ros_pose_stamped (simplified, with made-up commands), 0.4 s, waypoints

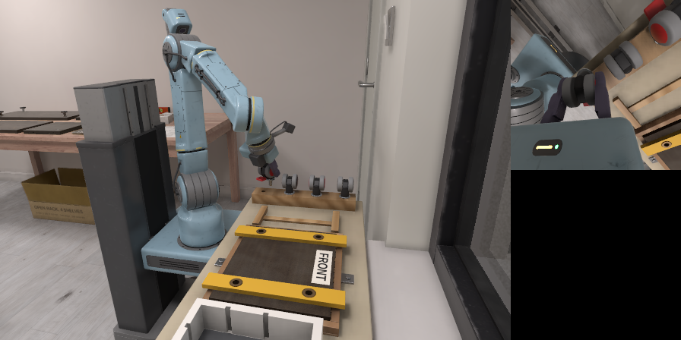R 321 -56 82, 23 41 -88, 88 -48 0, 38. Camera 503 -885 388, -26 91 -33, 96 26 -4
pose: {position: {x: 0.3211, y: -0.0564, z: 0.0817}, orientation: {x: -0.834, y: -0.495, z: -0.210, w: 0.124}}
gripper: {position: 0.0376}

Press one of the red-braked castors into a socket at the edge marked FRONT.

pose: {position: {x: 0.3383, y: -0.1093, z: 0.0997}, orientation: {x: -0.692, y: -0.699, z: -0.178, w: 0.031}}
gripper: {position: 0.0280}
